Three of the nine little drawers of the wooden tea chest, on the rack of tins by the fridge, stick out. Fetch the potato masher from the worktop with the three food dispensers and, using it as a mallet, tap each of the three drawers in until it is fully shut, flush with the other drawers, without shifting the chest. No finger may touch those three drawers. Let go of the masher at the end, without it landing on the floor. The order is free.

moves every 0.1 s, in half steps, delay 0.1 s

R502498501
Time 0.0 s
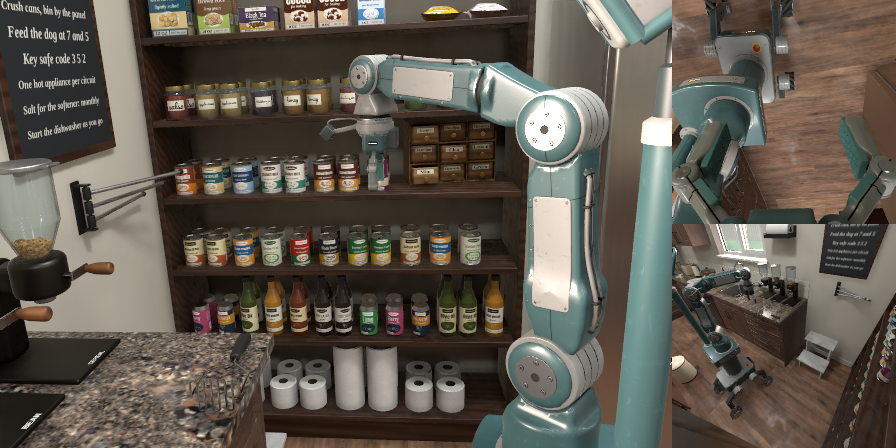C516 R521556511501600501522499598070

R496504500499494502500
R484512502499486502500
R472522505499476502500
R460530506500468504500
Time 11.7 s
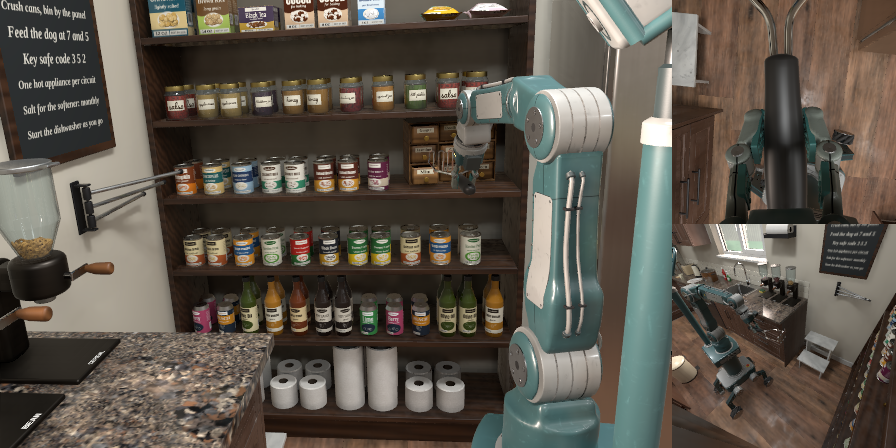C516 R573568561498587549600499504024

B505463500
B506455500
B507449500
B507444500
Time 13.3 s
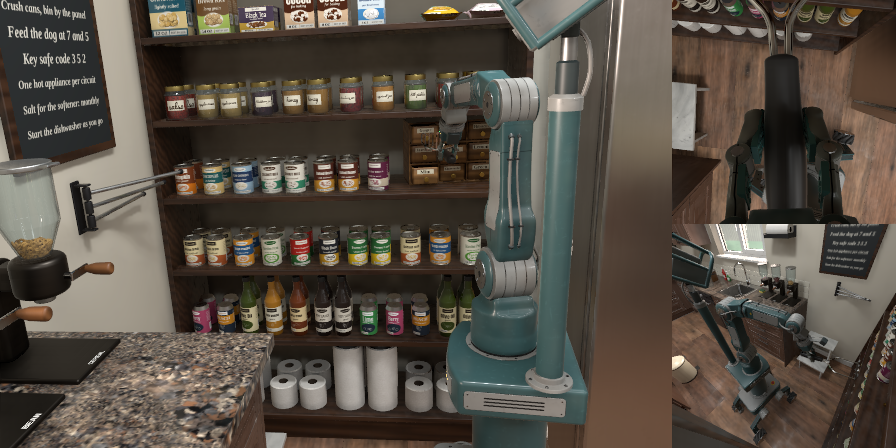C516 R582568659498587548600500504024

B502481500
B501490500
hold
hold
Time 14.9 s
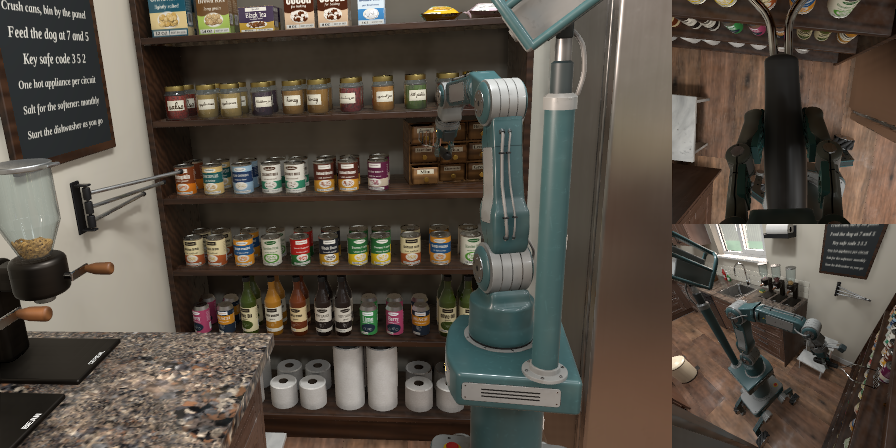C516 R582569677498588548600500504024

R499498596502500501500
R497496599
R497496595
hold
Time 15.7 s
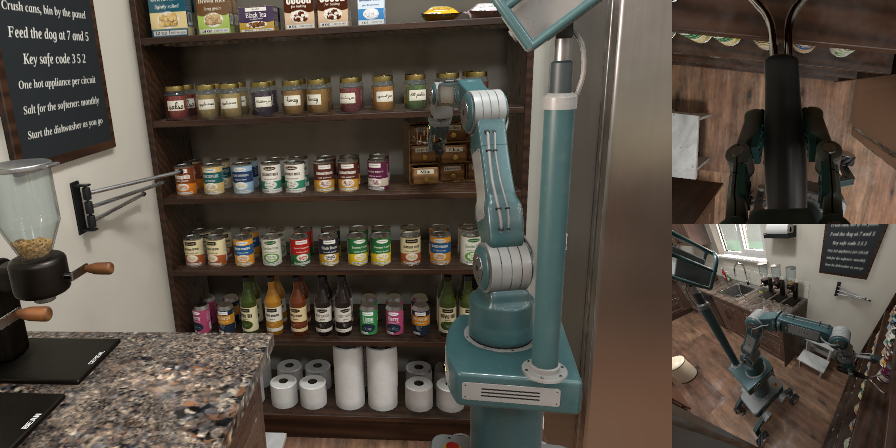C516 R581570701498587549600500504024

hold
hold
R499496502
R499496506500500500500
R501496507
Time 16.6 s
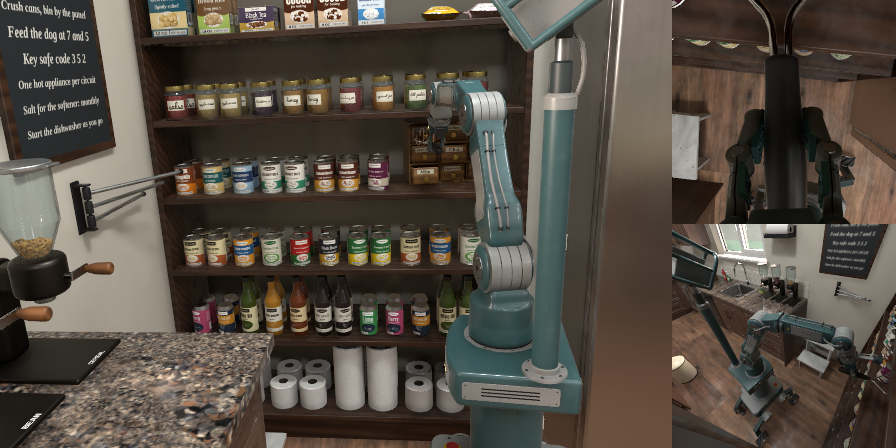C516 R581570704498588548600500504024

R500496511
R500496511
R500496511
R501496498
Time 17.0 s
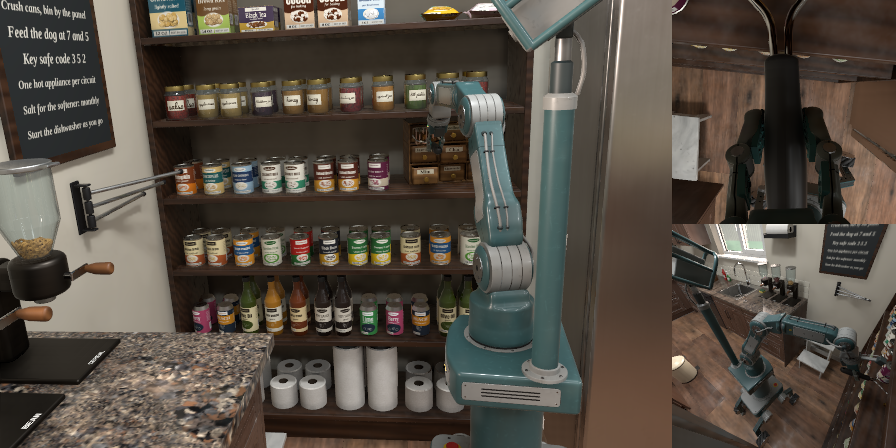C516 R581570706498588548600500504024

hold
hold
hold
hold
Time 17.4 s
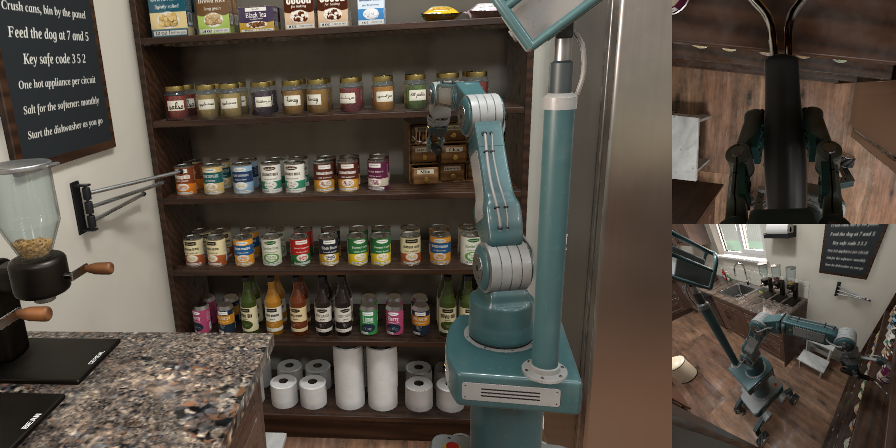C516 R581570706498588548600500504024

hold
R501496452
R508498414
R530512428
R554534467
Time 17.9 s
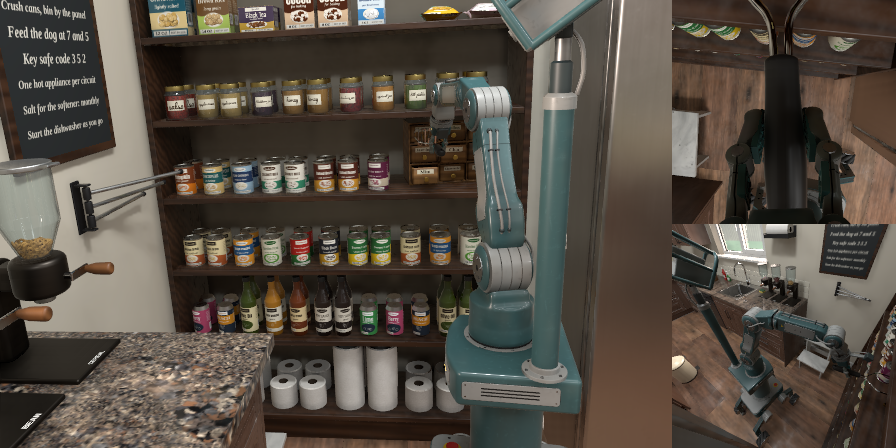C516 R582570695498587549600500504024

R567544493
R568542500
R565542501
R564542500
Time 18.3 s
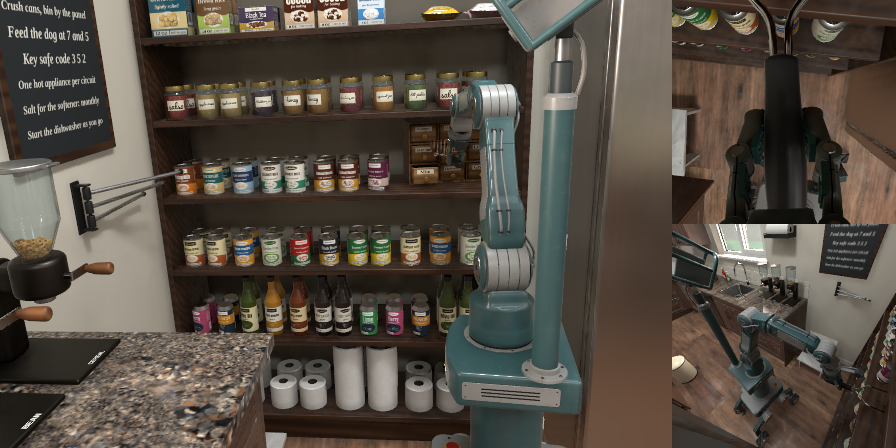C516 R596580694498588548600500504024

R555536505
R542524519
R520512553
R504502574
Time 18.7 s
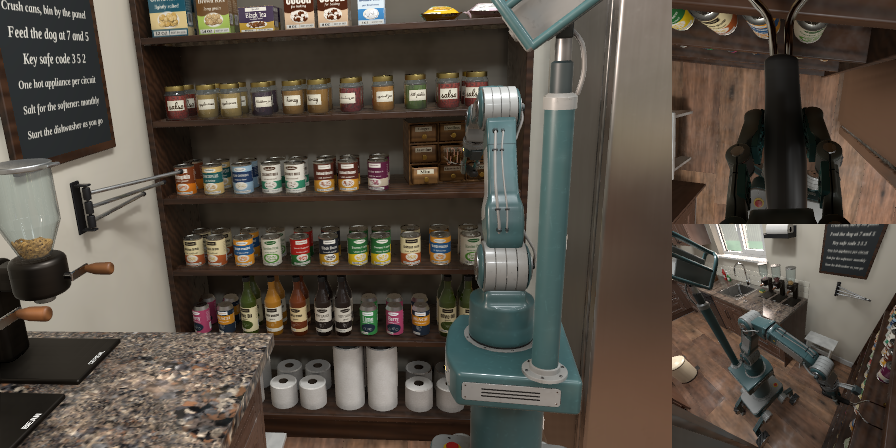C516 R607588697498588548600500504024

R498498543
R499496497
R499492482
hold
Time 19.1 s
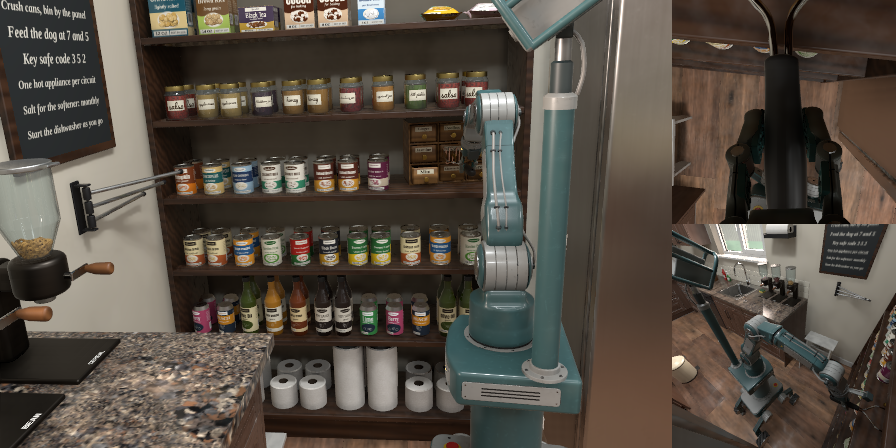C516 R607588704498588548600500504024

hold
hold
hold
R501496503
R501498507502502501500
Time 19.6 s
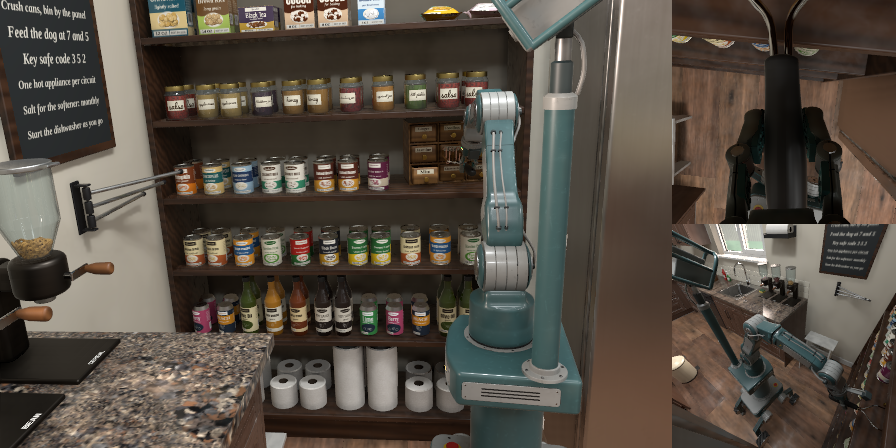C516 R607588704498588548600500504024

R500498509
R500496509
R500496509
R500496509
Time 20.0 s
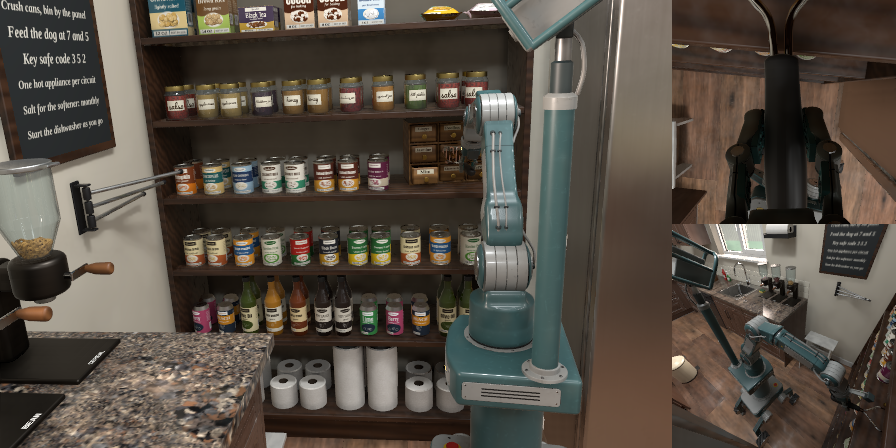C516 R607588706498588548600500503024

R500496511
R499496497
hold
hold
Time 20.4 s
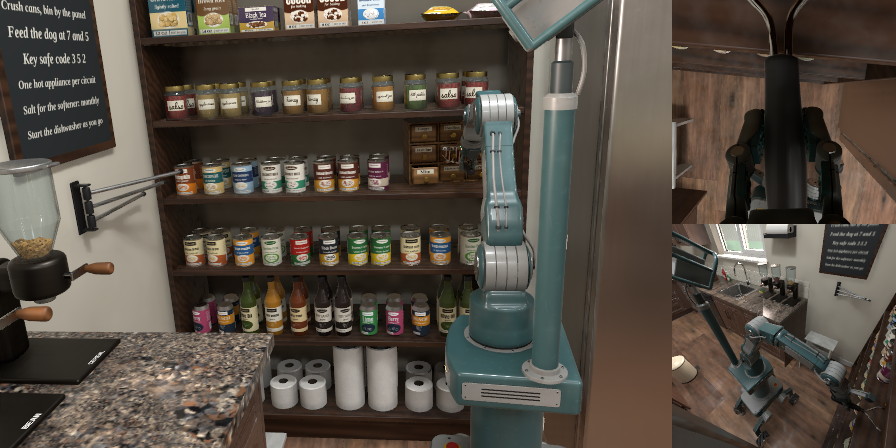C516 R607588706498587548600500503024

hold
hold
hold
R501494452
R498498411
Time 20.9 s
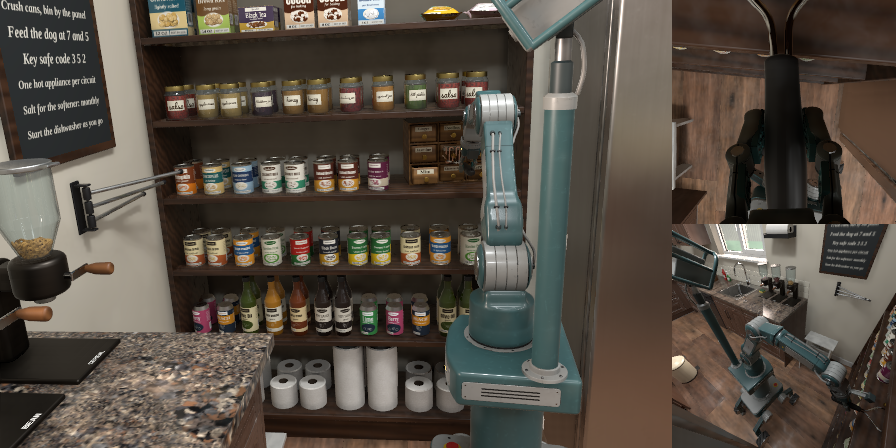C516 R607588707498587548600500503024

R474512425
R447534466
R435544489
R434542495
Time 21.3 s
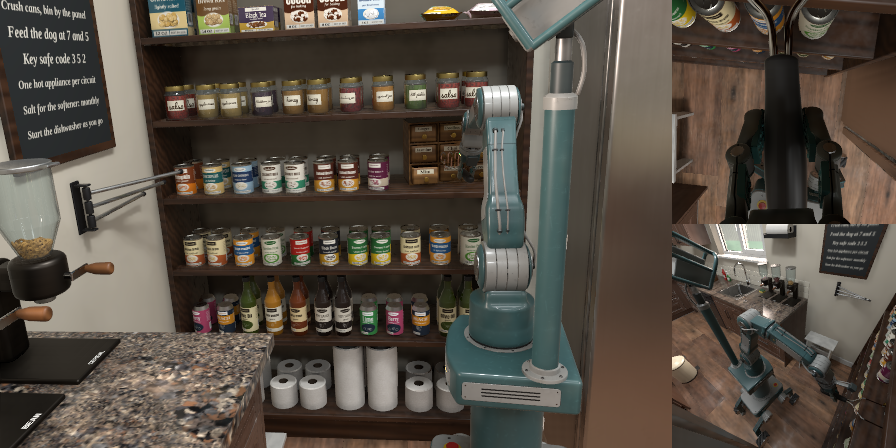C516 R601592693498587549600500503024

R434542497
R436540496500500500500
R446534498
R460524511
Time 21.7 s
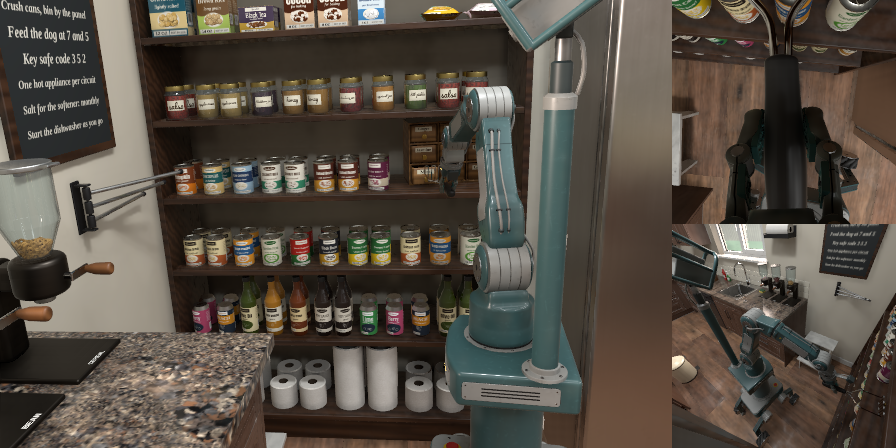C516 R587603693498587548600500503024

R478510549
R491500579
R499498548
R501496498
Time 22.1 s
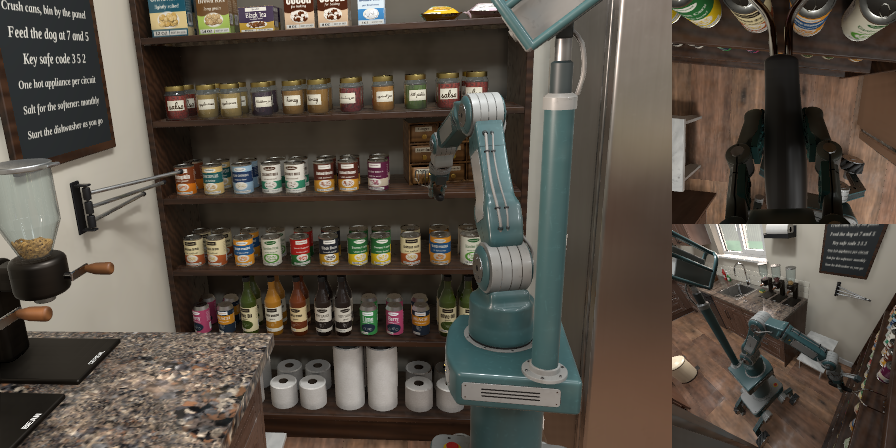C516 R581606703499588548600500503024

R501494483
hold
hold
hold
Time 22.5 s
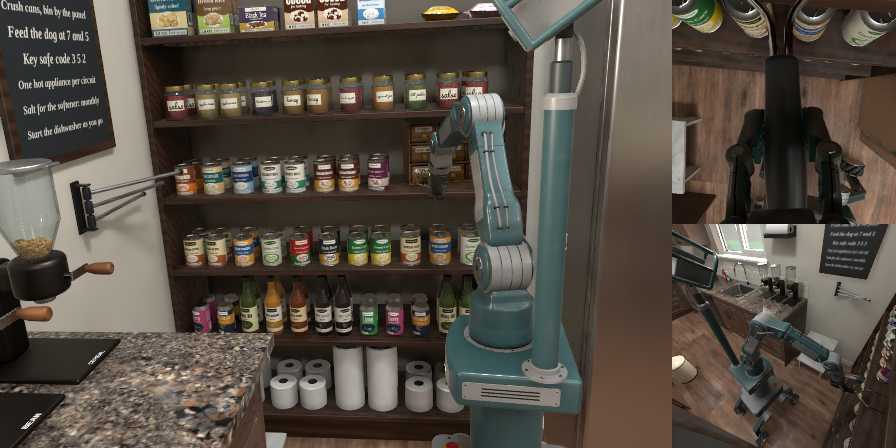C516 R581607702498587548600500503024

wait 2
R501494503
R499494506
R499494508
R500496509
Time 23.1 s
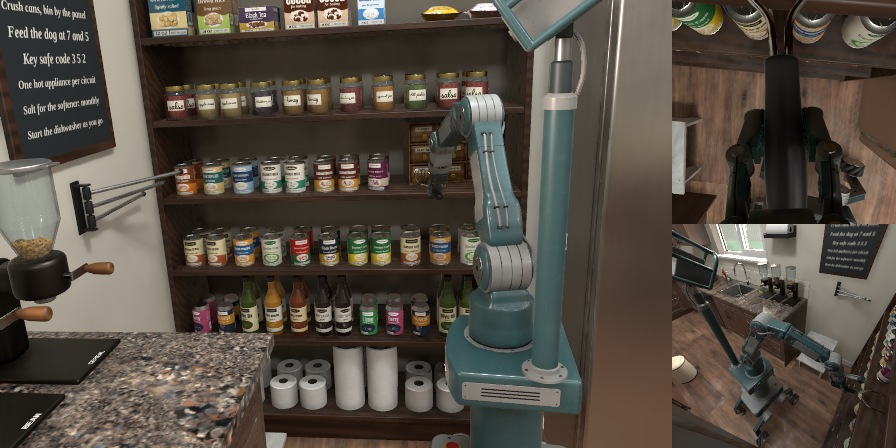C516 R581606704498587548600500503024

R500496509
R500496509
R500496509
R500496509
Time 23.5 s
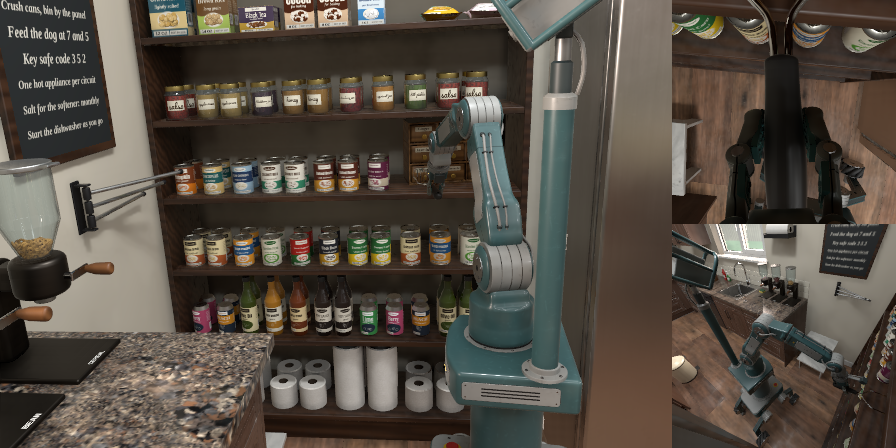C516 R581606706498587548600500503024

R500496511
R501496498
hold
hold
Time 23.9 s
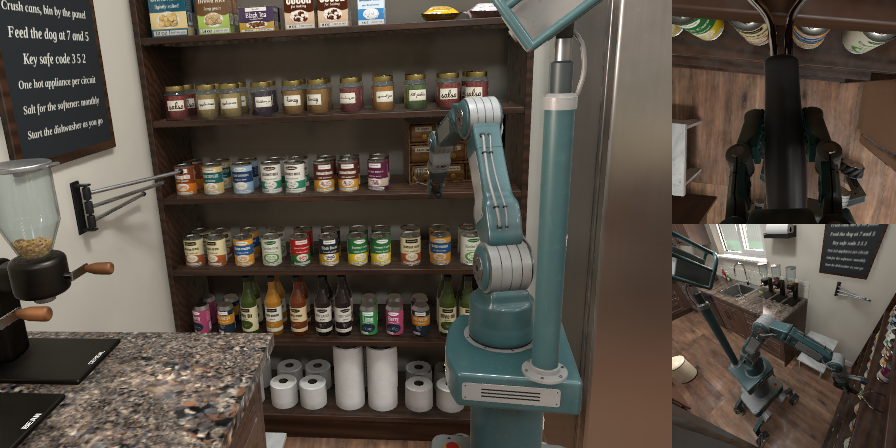C516 R581606706498587549600500503024

hold
hold
hold
R501496452
R502496407
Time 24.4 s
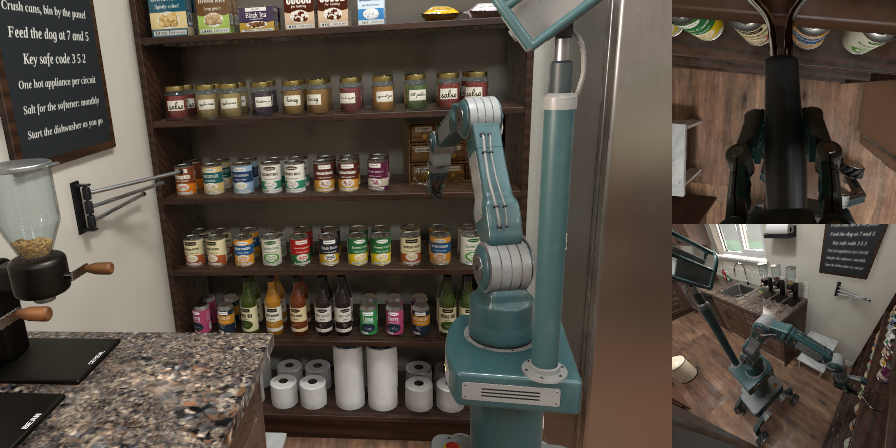C516 R581606707498587548600500503024

R504492388
R504496388
R504496397
R504496412
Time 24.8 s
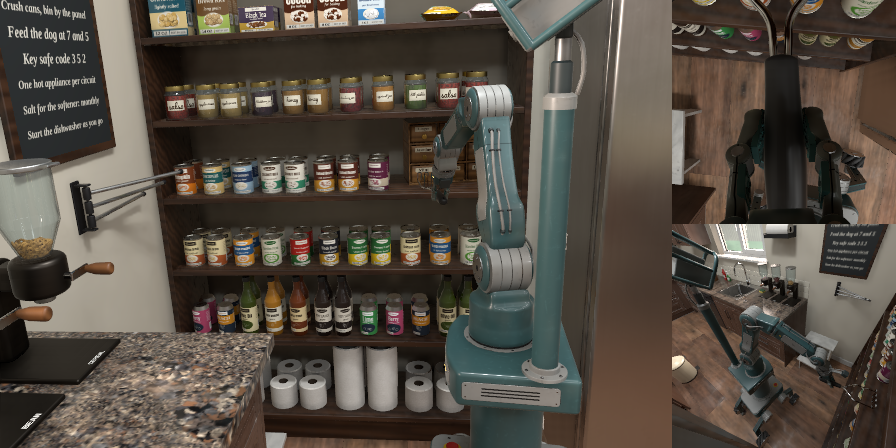C516 R582606685498587549600500503024

R503496435
R502498457
R503498479
hold
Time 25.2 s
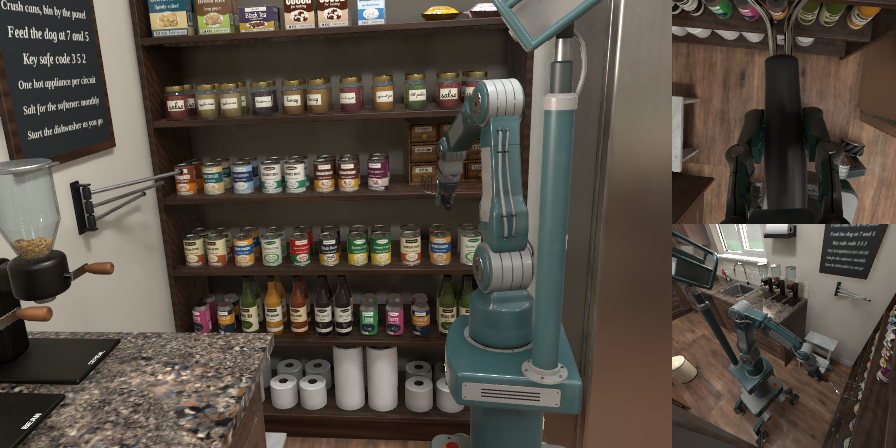C516 R582606670498587549600500503024

R501496498
hold
R497496497500498500500
R483498488500490500500
R466498478503482499500
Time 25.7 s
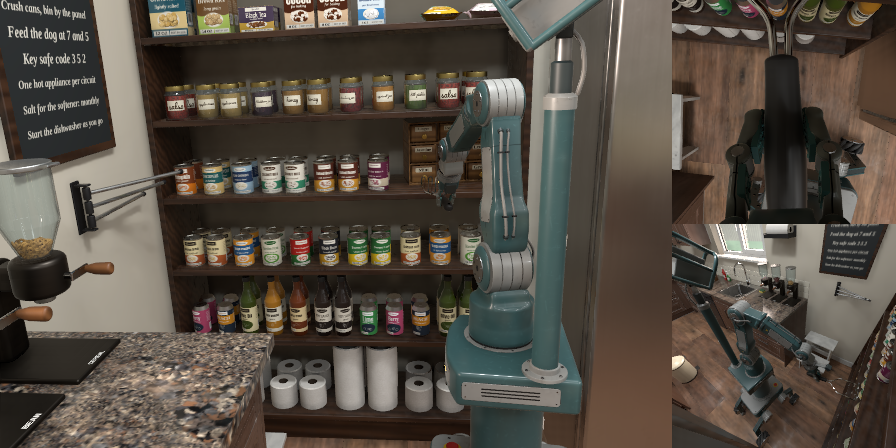C516 R582606669498588548600500504024

R447498467503472499500
R432498456500464500500
R427500452500462500500
R427498452500462500500
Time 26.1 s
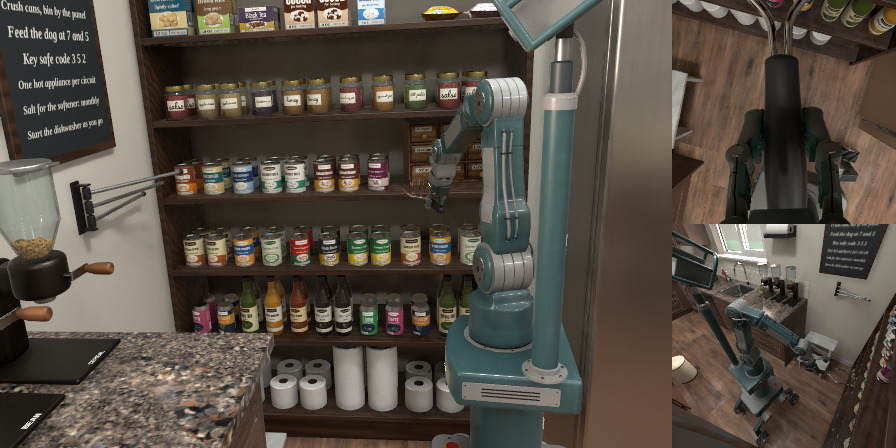C516 R571607662489587547597499524024

R426498454499462502500
R426500454499462502500
R426500454502462501500
R427500452502462501500
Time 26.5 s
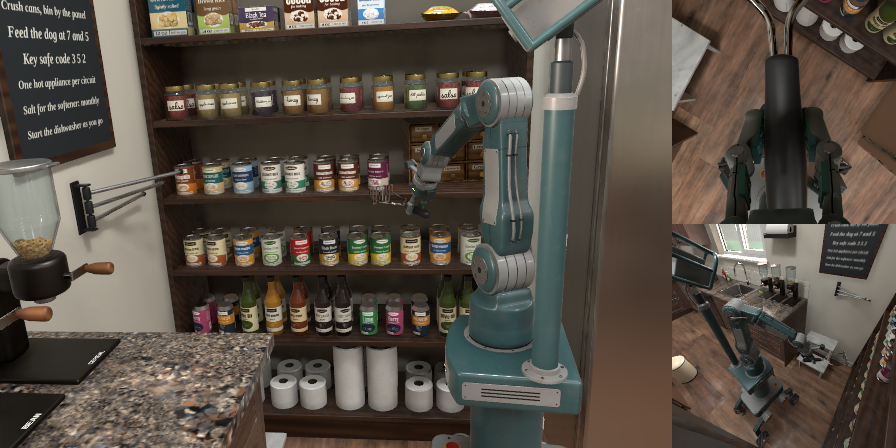C516 R555607652476588542586499551024

R427500452499462502500
R427500452499460502500
R429498449500460500500
R430498447500462500500
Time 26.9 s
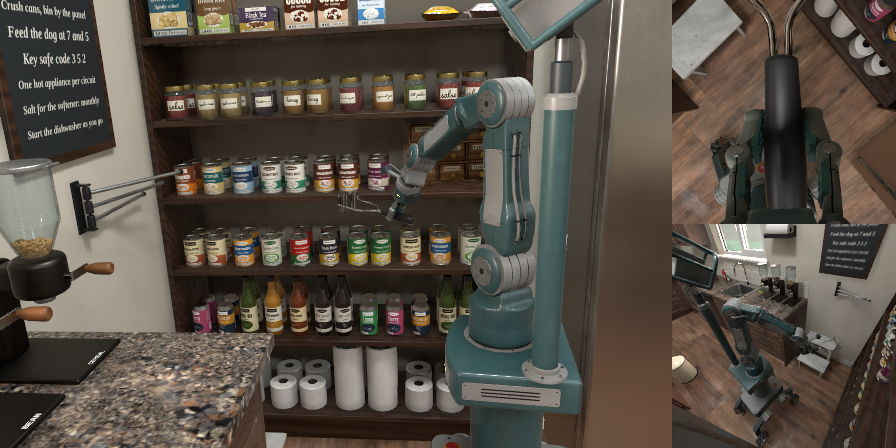C516 R539608642465587533568499574024

R433500444499462502500
R435500440499462502500
R438498437499462502500
R440498434499462502500
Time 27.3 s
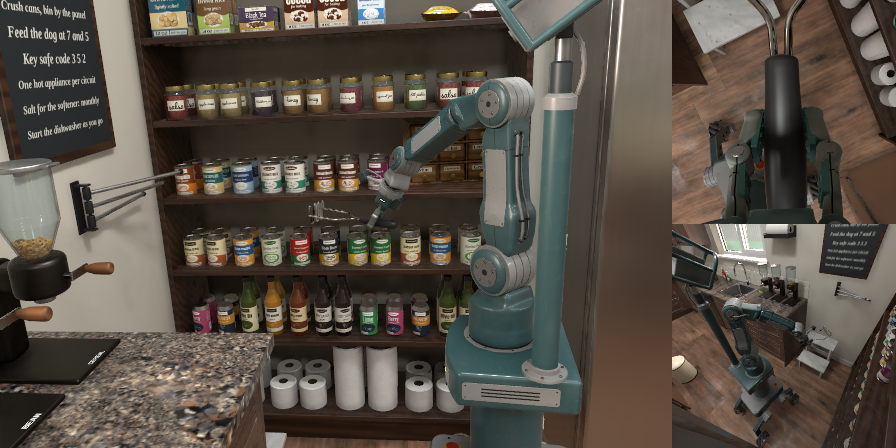C516 R524609629457588522544499590024

R442498428499460502500
R446496425499460502500
R449496423500462500500
R452496422500462500500
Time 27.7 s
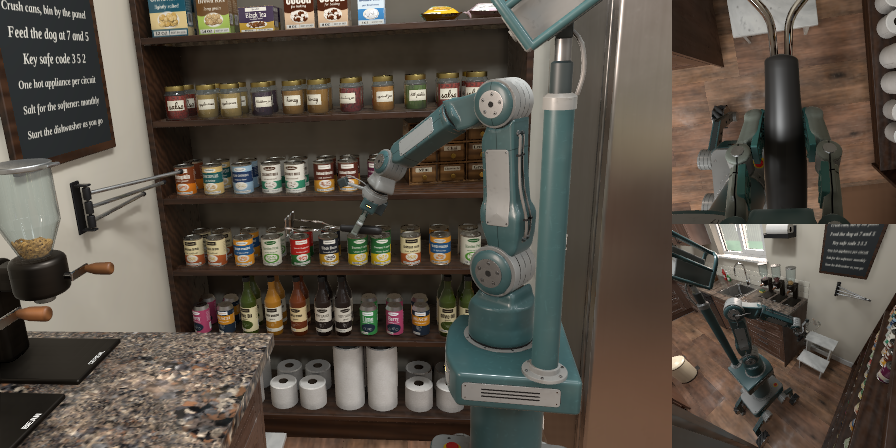C516 R511609614452588508515499599024

R453496420499462502500
R453496418497462501500
R455496419497460501500
R455496419499460502500
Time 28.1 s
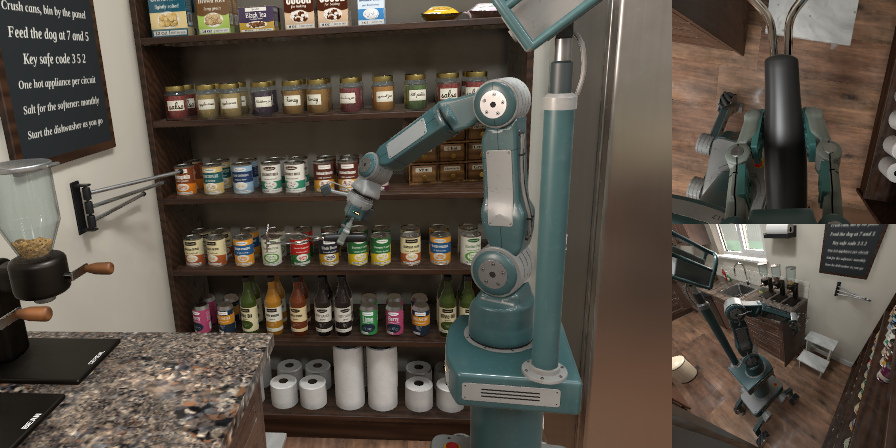C516 R500609596453588494487499599024

R455498419499462502500
R456498417497462501500
R458496418497462501500
R457496420499462502500
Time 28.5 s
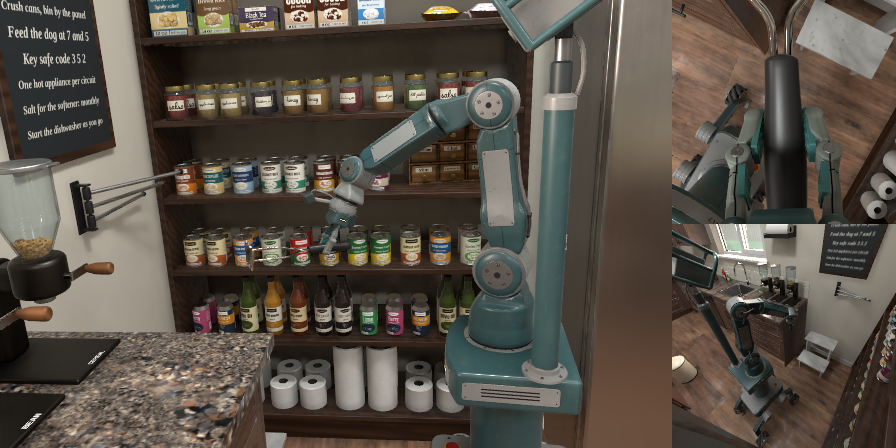C516 R491609578456588480458500591024

R455496419500462500500
R455496419500462500500
R457496420497460501500
R457496420497460501500
